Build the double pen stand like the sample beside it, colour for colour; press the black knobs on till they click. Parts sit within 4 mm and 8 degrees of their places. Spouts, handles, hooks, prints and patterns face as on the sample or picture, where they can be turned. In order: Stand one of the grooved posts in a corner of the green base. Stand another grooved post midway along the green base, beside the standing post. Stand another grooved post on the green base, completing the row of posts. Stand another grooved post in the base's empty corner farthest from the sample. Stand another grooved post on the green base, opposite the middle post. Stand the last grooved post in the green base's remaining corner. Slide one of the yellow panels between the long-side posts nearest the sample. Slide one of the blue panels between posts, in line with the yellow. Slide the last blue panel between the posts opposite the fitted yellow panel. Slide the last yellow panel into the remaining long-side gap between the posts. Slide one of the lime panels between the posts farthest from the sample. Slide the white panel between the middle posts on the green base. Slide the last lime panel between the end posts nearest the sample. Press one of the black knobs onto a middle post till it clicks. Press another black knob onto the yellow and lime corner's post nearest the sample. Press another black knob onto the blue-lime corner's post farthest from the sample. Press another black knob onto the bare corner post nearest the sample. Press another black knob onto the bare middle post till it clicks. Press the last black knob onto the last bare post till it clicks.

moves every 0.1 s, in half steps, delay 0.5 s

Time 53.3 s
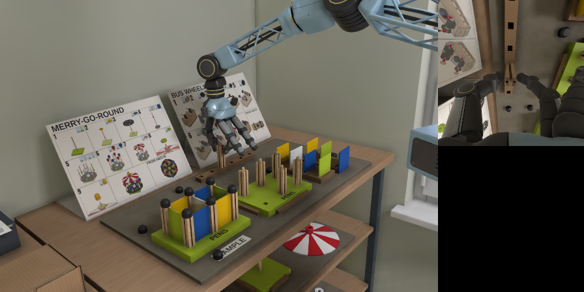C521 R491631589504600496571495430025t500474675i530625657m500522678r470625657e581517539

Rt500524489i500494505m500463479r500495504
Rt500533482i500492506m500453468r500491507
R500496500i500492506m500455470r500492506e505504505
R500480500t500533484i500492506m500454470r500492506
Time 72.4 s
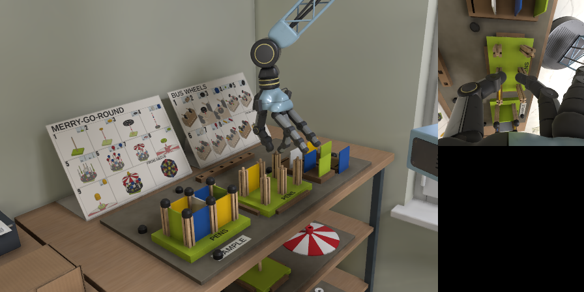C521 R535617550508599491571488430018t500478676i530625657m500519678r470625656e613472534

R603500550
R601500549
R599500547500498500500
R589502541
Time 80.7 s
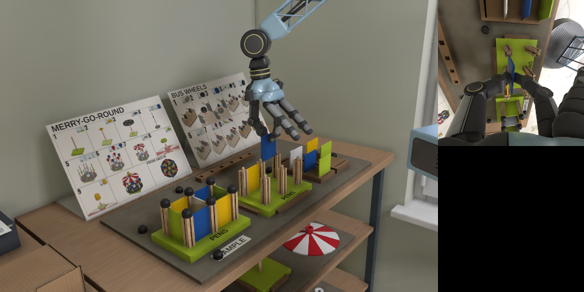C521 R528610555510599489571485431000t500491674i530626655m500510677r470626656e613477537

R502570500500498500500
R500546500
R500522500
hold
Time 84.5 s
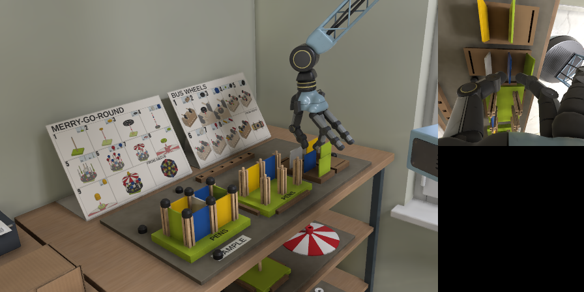C521 R564626574507599493572490431018t500479675i530625657m500519678r470625657e637479543

R501544498m500496500
R500538498t500504500m500496500
R500524498t500504500m500496500
R500512500t500504500m500496500
Rt500504500m500496500
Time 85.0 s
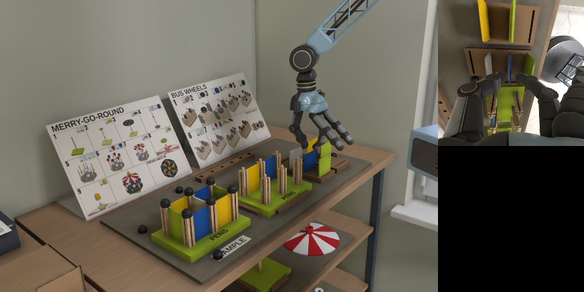C521 R564627574507600493571490431017t500479675i530625657m500519678r470625657e637479543

Rt500504500m500496500
Rt500504500m500495500
Rt500505498i500499501m500491496r500499501
Rt500517491i500496504m500472484r500496504
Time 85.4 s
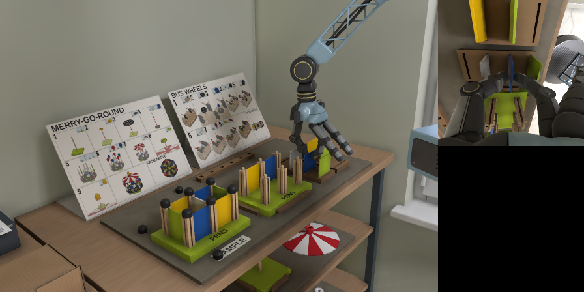C521 R564635574506600493571491430008t500484675i530625657m500514678r470625657e635484546

Rt500528483i500493506m500457470r500492506
R500498500t500531481i500491507m500454466r500491507
R500482500i500491507r500492506
R500462500i500494505m500454467r500492506
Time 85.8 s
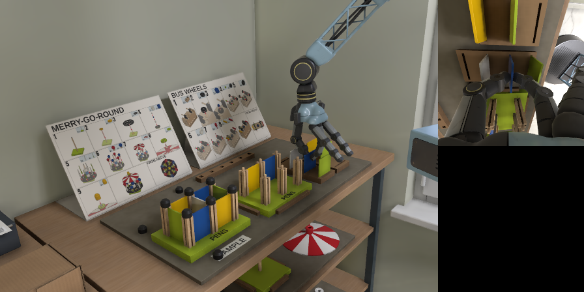C521 R564635574506600493571491430001t500487676i530625657m500511679r470625657e635484546

R500430500i500497502r500492505
R497404497r500492505
R490392486i500498501r500492505
R481396472i500497502r500492505
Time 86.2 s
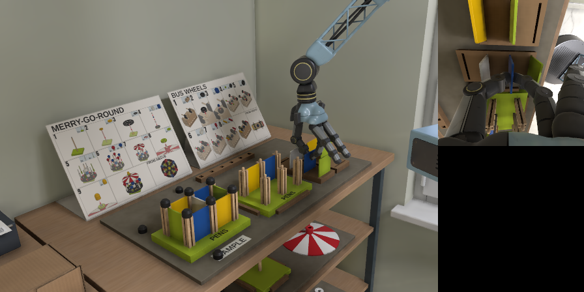C521 R564635574506600493571491430000t500489674i530614666m500509677r470616664e635484546

R466416449500500498500i500496502r500492504
R451440430
R439466414i500497501r500496502
R436486411i500496502r500496502
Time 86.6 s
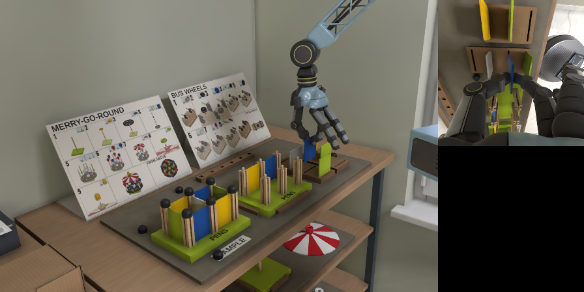C521 R564619574506600494571491430000t500489674i530609670m500509677r470607670e638476541

R436498409i500495503
R435500407i500495503
R438500408e453494485
R441500412
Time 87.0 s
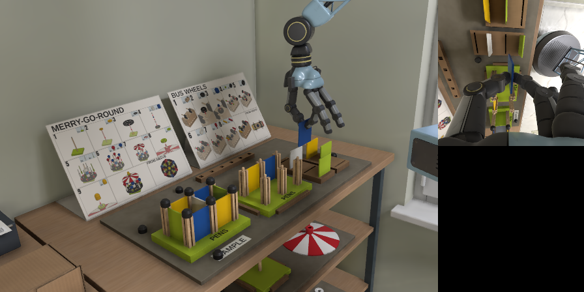C521 R556603562507600494571491430000t500489674i530604672m500509677r470598675e636464532

R447500423
R455500435
R468498454
R480500470
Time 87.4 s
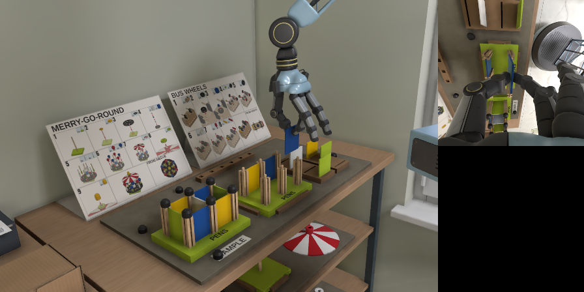C521 R544603546507600494571490430000t500489674i530599675m500509677r470595676e626460528

R490504484
R497510495
R500512500
R500510500
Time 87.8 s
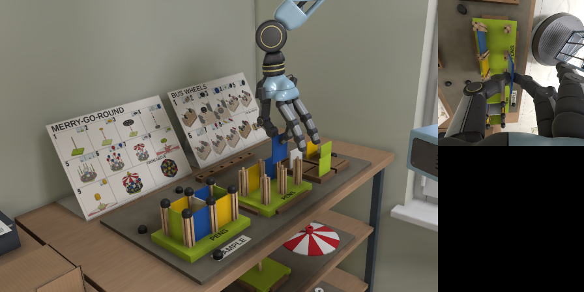C521 R532603528507600494571490430000t500489674i530598676m500509677r470595677e616459524

R500506500
R500504500
hold
hold
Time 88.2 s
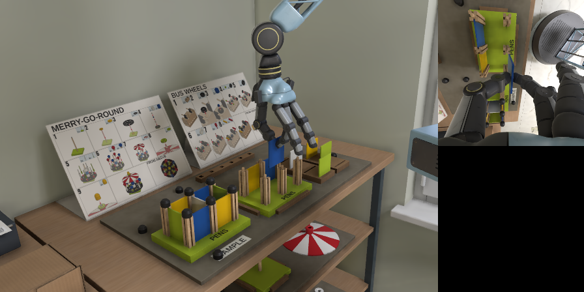C521 R530604525507600494571490430000t500489674i530598676m500509677r470595677e613460523

hold
hold
hold
R492506502496500501500
